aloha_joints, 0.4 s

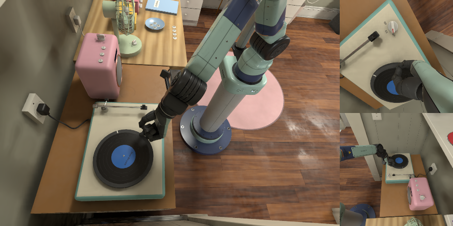R joints 67 38 25 87 -44 34 -123, 417 -555 143, 29 -88 -37, -2 38 -92, 0, tips 33 78 94, 28 110 122, 5 40 64, -10 37 59, -22 37 55. Camera 648 -505 671, -49 11 -86, 3 99 11
[1.165, 0.663, 0.441, 1.512, -0.768, 0.589, -2.140, 0.00, 0.033, 0.078, 0.094, 0.028, 0.110, 0.122, 0.005, 0.040, 0.064, -0.010, 0.037, 0.059, -0.022, 0.037, 0.055]

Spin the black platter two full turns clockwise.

[1.098, 0.654, 0.420, 1.527, -0.787, 0.598, -2.067, 0.00, 0.032, 0.078, 0.094, 0.029, 0.116, 0.119, 0.005, 0.041, 0.064, -0.010, 0.037, 0.059, -0.022, 0.037, 0.055]
